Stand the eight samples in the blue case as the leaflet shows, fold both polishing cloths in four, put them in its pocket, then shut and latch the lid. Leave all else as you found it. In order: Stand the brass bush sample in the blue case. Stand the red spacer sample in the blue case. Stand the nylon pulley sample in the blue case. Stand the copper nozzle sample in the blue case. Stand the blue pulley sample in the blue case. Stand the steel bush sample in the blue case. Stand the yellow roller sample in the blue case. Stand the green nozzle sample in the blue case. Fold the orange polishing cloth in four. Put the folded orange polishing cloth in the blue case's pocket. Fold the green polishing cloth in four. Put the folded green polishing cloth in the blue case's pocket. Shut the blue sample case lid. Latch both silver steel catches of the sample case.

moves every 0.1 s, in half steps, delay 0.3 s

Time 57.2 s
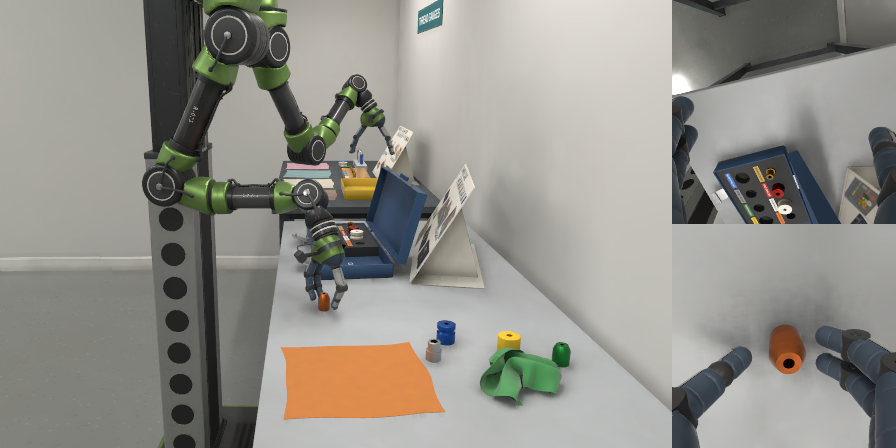C514 R494627577496600505436493577048t500467645i512532647m488532647e401564601 L533567799500600500596501473126t500575645i512426647m488426647e475561746

Rt500505500i500494500m500495500
Rt500505500i500494500m500495500
Rt500505500i500494500m500495500
Rt500505500i500494500m500495500
Rt500505500i500494500m500495500
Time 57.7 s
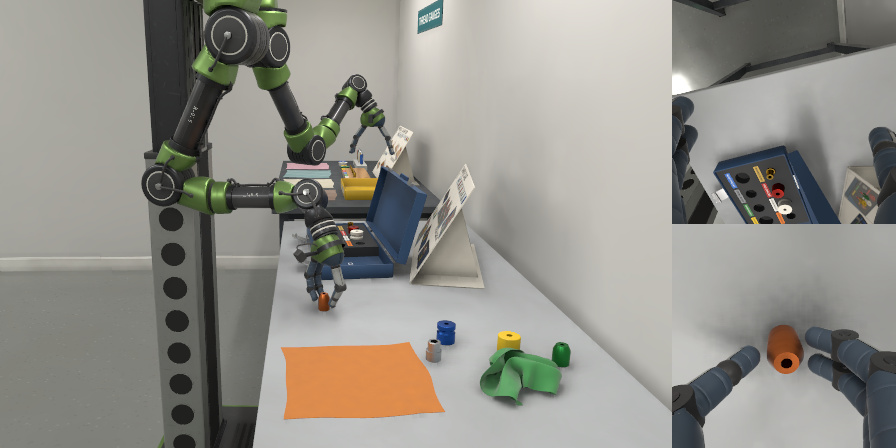C514 R494626577496600505436493577031t500475645i512522647m488524647e400564601 L533567799500600500596501473126t500575645i512426647m488426647e475561746

Rt500505500i500499499m500494500
Rt500499500m500494500
Rt500499500m500494500
Rt500503499i500496499m500498499
Rt500510497i500493498m500496498
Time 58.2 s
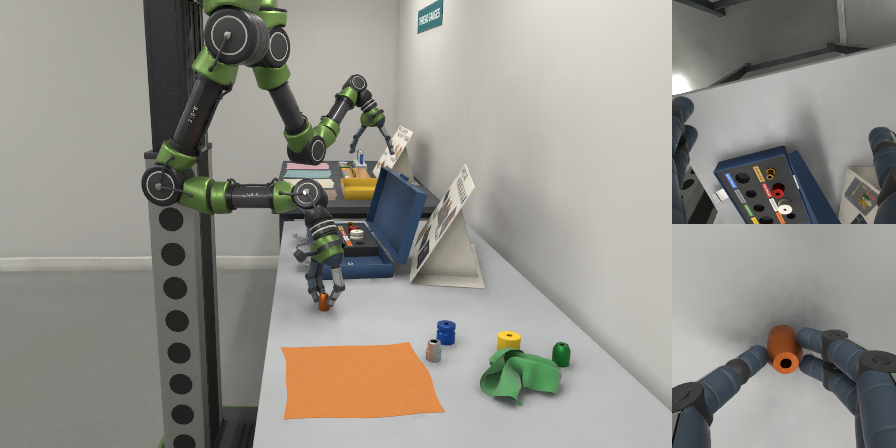C514 R494626577496600505436493577021t500480646i512519647m488516647e400564601 L533567799500600500596501473126t500575645i512426647m488426647e475561746

Rt500512496i500491498m500495497
Ri500492498
R498498498m500494498
R498490498i500491497
R498476498m500493498
